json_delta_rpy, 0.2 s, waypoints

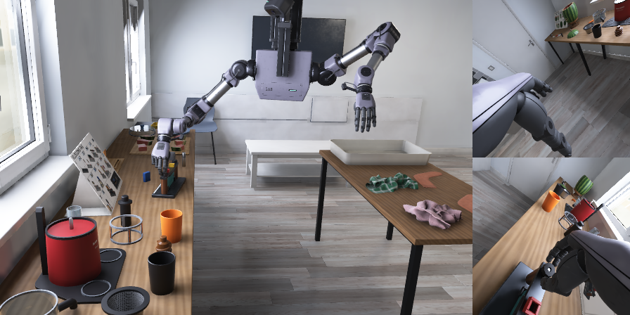R 482 -505 124, -2 -2 -100, 99 11 -2, 31, tips 15 24 124, 23 70 126, 5 70 125, -11 40 66, -27 38 59. L 517 347 406, 0 0 -100, -100 0 0, 96, tips 15 12 123, 26 -105 124, 5 -106 125, -16 -106 122, -40 -102 103. Base. Camera 2255 115 743, -95 -15 -28, -16 99 3

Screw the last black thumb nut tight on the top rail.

{"right": {"position": {"x": 0.6, "y": -1.9, "z": 2.0}, "rotation": {"roll": 1.3, "pitch": -0.5, "yaw": 26.0}, "thumb": {"thumb_x": 0.1, "thumb_y": -0.1, "thumb_z": 0.0}, "index": {"index_x": 0.6, "index_y": 0.7, "index_z": 0.0}, "middle": {"middle_x": 0.0, "middle_y": -0.1, "middle_z": 0.0}, "ring": {"ring_x": -0.1, "ring_y": 0.0, "ring_z": 0.1}, "little": {"little_x": -0.1, "little_y": 0.0, "little_z": 0.1}}, "left": {"position": {"x": 0.2, "y": 0.0, "z": 0.1}, "rotation": {"roll": 0.1, "pitch": 0.0, "yaw": 0.0}}, "base": {"forward": -0.2, "left": -0.1, "turn_left": 0.0}}
